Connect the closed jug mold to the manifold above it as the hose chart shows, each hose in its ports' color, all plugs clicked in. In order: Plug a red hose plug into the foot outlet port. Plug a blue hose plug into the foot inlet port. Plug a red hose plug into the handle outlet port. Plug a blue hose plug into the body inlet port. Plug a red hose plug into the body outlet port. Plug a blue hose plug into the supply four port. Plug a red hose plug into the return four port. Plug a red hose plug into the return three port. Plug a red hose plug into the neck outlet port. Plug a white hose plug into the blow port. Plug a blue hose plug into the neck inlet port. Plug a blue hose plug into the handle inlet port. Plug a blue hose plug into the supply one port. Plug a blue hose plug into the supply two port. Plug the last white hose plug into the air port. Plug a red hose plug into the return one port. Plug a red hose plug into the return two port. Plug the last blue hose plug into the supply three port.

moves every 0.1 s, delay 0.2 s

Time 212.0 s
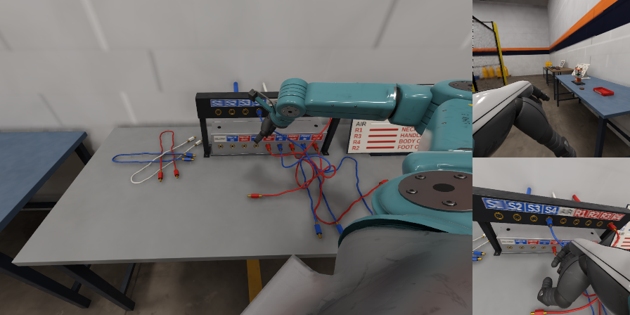C542 R515600380453588499540523589014t517526606i517568607m506543574e593544327 L352596218471570565596525515072t515512623i516394624m506456574e432585133 E458542

R465513485503482505500
R467514484504483506500
R472516483504484507500
R479519484506485508500
R491523488508488508500
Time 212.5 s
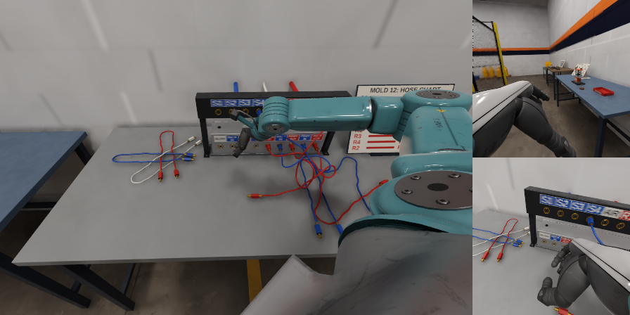C542 R495608371447584486505519598014t517526606i517568607m506543574e588550331 L352596218471570565596525515072t515512623i516394624m506456574e432585133 E458542

R505527491509492507500
R521531495509497504500
R533531497509500501500
R541529499508503497500
R544526500506505495500
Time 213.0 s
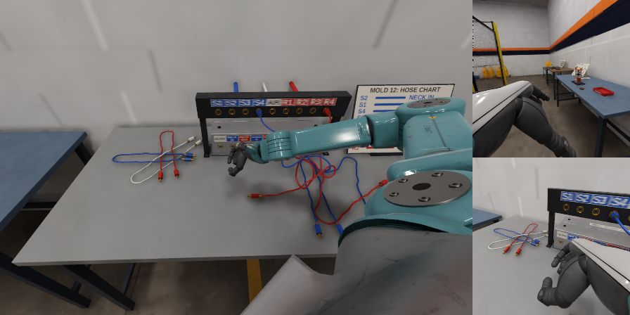C542 R498621367442581491491504600014t517526606i517568608m506543574e592551327 L352596218471570565596525515072t515512623i516394624m506456574e432585133 E458542

R545524499505506494500
R543524498505506493500
R535524498504505494500
R525526498503504495500
R513527500
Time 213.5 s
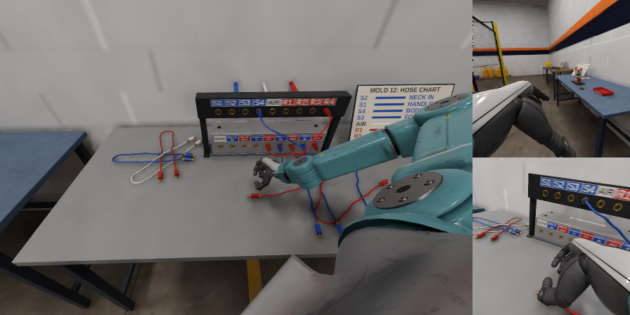C542 R521635367450586505500494600014t517526606i517568608m506543574e597548324 L352596218471570565596525515072t515512623i516394624m506456574e432585133 E458542

R503526500
R499519500500500499500
R498512500
R499506501
hold
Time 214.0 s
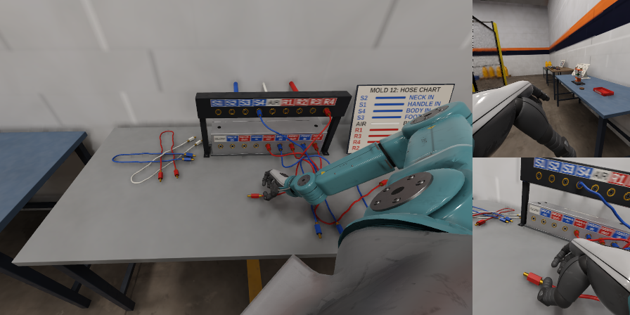C542 R525648366453588508502492600014t517526606i517568608m506543574e594555325 L352596218471570565596525515072t515512623i516394624m506456574e432585133 E458542

hold
hold
R497502500500502498500
R494506500500504497500e492507505
R490511500500505495500
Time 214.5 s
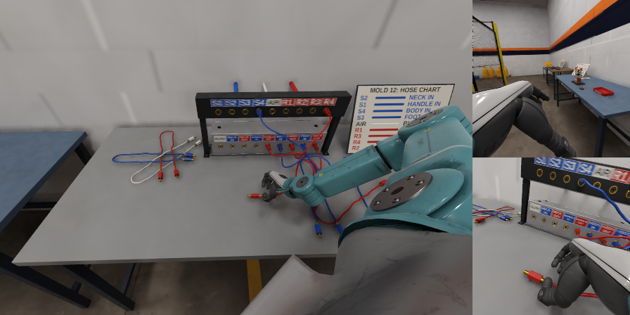C542 R525649367454589508503492600014t517526606i517568608m506543574e594556325 L352596218471570565596525515072t515512623i516394624m506456574e432585133 E458542

R489515500500506494500
R491516499500504495500
R493514500500502497500
R495510501
R497507500
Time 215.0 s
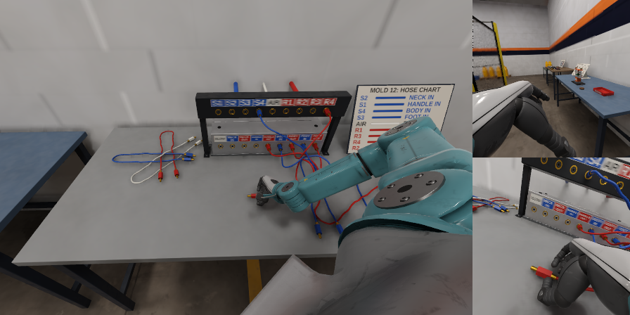C542 R520656367462592511510492599014t517526606i517568608m506543574e587564328 L352597218471570565596525515072t515512623i516394624m506456574e432585133 E458542

hold
hold
hold
Rt500503500i500497500
Rt501505500i501495500
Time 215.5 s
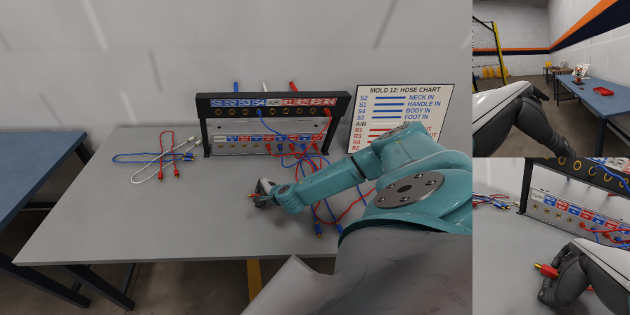C542 R520658367462592511510492599014t517526606i517568608m506543574e586566328 L352597218471570565596525515072t515512623i516394624m506456574e432585133 E458542

hold
Rt500503500i500495500
Ri500495500
Rt500501500i501495500
Rt500502498i501496498
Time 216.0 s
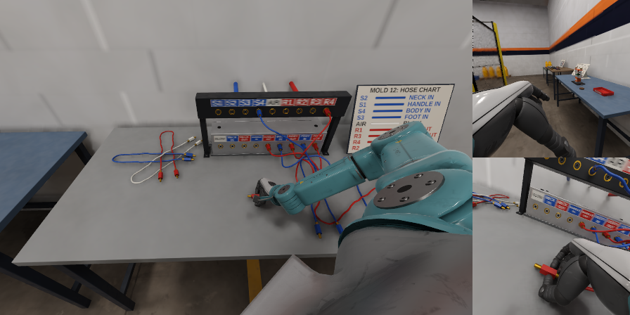C542 R520658367462592511510492599006t518531607i518562608m506543574e586566328 L352597218471570565596525515072t515512623i516394624m506456574e432585133 E458542

Rt501513493i502488492m500500497
Rt503521488i504481487
Rt503523486i504481487m500500497
Rt503525485i505479487m500500497
Rt502525484m500500497
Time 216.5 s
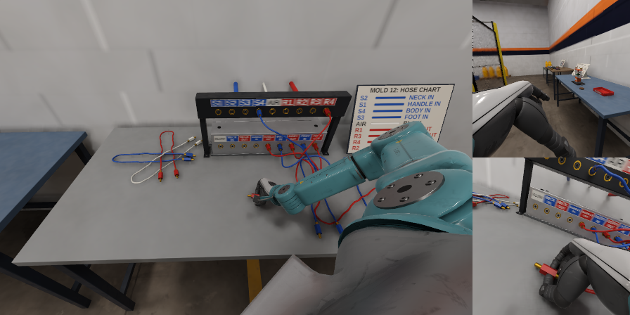C542 R520658367462592511510492599004t519532606i519559606m506543571e586566328 L352597218471570565596525515072t515512623i516394624m506456574e432585133 E458542

Rm500500497
Rm500500497
hold
Ri505478485m500500497
R500497500
R500493500
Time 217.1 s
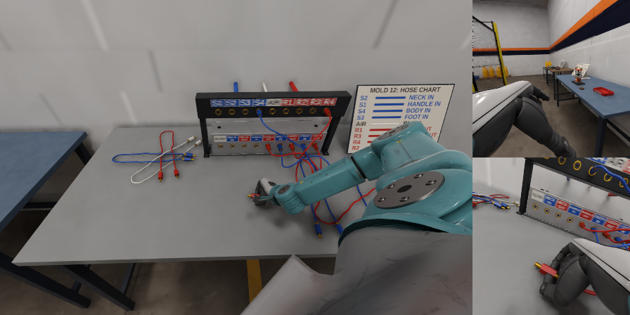C542 R520658367462592511510492599003t519533607i518559607m506543565e586566328 L352597218471570565596525515072t515512623i516394624m506456574e432585133 E458542

R500486500t502524483m500501498
R500478500
R500468500
R500460500
R500454500
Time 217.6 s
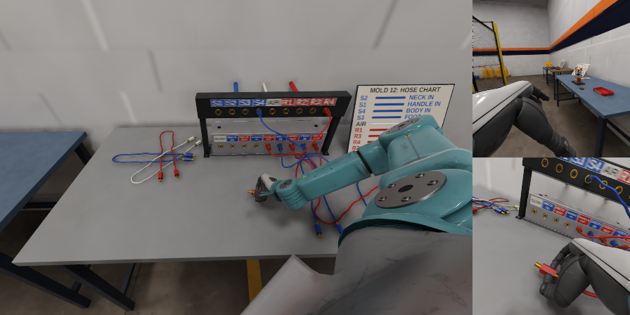C542 R520646367462592511510492599003t519533607i518559607m506544563e590559327 L352596218471570565596525515072t515512623i516394624m506456574e432585133 E458542

R501452501500501500500
R504454502499504500500
R508459504498506500500
R513466507498509500500
R517473508498512501500
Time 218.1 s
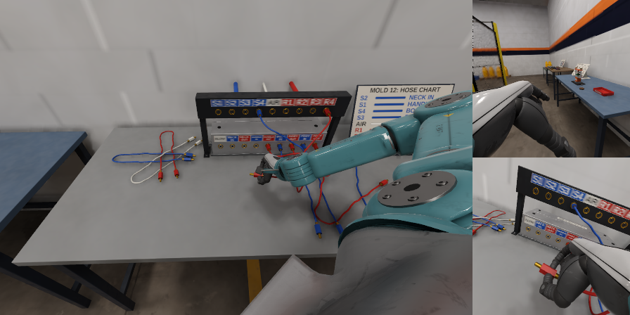C542 R522622368463592512517493598003t519533607i518559607m506544563e597545324 L352597218471570565596525515072t515512623i516394624m506456574e432585133 E458542

R521479510497515501500
R524483512497517500500
R525485513497518499500
R526486513497519500500
R526486513497519500500
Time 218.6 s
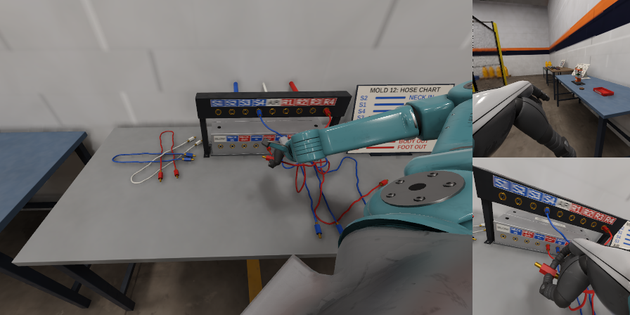C542 R533613373467593517542498591003t519533607i518559607m506544563e601538320 L352597218471570565596525515072t515512623i516394624m506456574e432585133 E458542

R526486512496519500500
R525486512496519500500
R526486513497519499500
R526485513497519499500e501502499
R526485513497518500500
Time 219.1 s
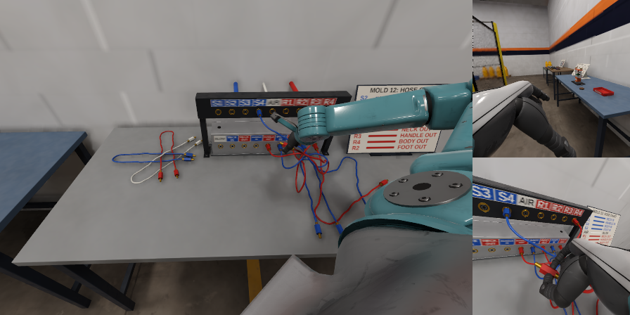C542 R547605380474594522571503571003t519533607i518559607m506544563e602535318 L352597218471570565596525515072t515512623i516394624m506456574e432585133 E458542

R525486513497518500500
R526486513496519500500
R525486513496519500500
R525486513497518499500
R525486513497518499500
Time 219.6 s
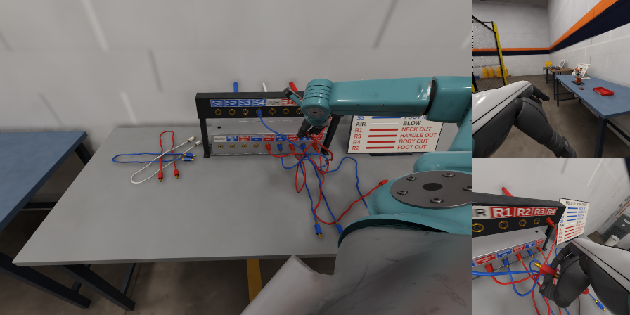C542 R563597387482595524592508539003t519533607i518559607m506544563e602535318 L352597218471570565596525515072t515512623i516394624m506456574e432585133 E458542

R525486513497519500500
R523489515497517500500
R521494518497515499500
R517501521498512499500
R512507524499509500500
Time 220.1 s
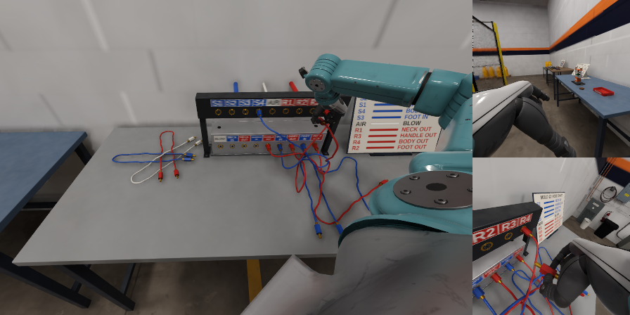C542 R575592395489597523599509511003t519533607i518559607m506544563e598539323 L352597218471570565596525515072t515512623i516394624m506456574e432585133 E458542

R507514525500506500500
R503517524500503499500
R501516520
R500513516
R500509510
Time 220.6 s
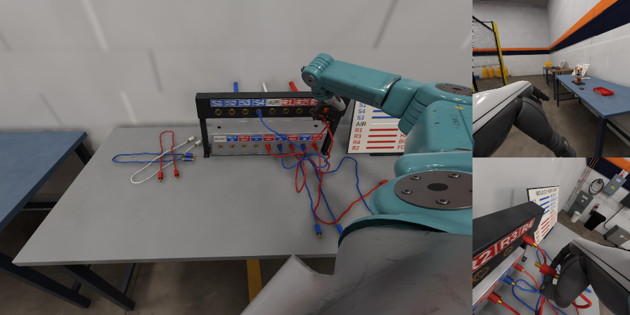C542 R579598407491597522600509501003t519533607i518559607m506544563e589547330 L352597218471570565596525515072t515512623i516394624m506456574e432585133 E458542

R500505505t502524482i505478486m500501500
R499502502
hold
hold
hold
